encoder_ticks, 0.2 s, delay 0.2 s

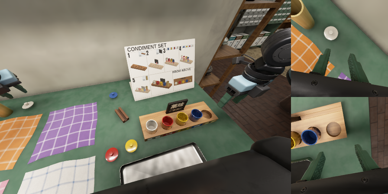R joints 113 83 -67 127 98 -103 40, 375 -392 160, 0 -1 -100, 7 -100 1, 66. L joints 118 59 -82 76 68 -81 52, 644 511 135, 35 24 -91, 57 -82 0, 40. Torso joints 363. Base. Head -12 48. Camera 206 -16 462, 65 -14 -74, -21 -98 0
3331,2991,1282,3492,3162,874,2508,66,3394,2715,1118,2911,2817,1130,2642,40,363,0,0,2048,1912,2596

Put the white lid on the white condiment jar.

3327,2992,1279,3493,3158,878,2508,66,3365,2657,1100,2729,2804,1200,2617,40,365,0,0,2048,1912,2596
